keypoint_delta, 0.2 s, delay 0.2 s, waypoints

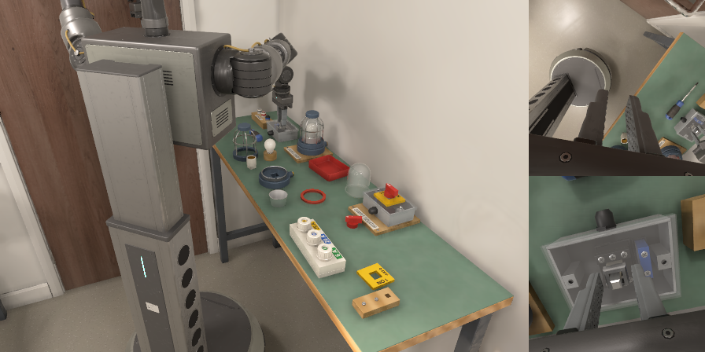R 64 666 1630, 0 100 1, -36 0 93, 32. L -430 292 1559, 0 100 0, 76 0 65, 21. Base. Camera 1585, -1 50 87, 100 2 0

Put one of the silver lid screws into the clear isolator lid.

R515379437503500494499501503 L546561519 B500500500
